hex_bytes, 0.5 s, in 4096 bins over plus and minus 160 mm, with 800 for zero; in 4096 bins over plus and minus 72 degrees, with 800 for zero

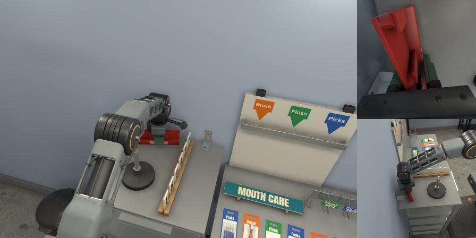R -54 784 801, 1 100 0, 1 0 -100, 26. Camera 805, 2 64 77, 100 -3 0

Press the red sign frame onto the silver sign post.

79394956D80080083DFF5
